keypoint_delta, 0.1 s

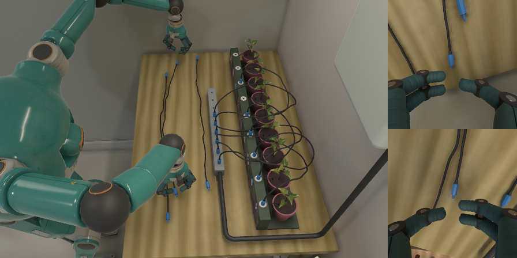R -64 956 501, 0 100 -3, 88 1 47, 18, tips 0 -18 130, 12 17 131, -12 17 130. L -80 947 1202, 0 100 5, -93 -2 36, 18, tips 0 18 129, 12 -17 130, -12 -17 131. Base. Camera 1009, 0 78 62, 100 1 0

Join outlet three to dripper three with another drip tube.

R501503502494499493502501498t500500500i500501500m500500500 L502510499496499503495501501t500501500i500500500m500500500 B500500500
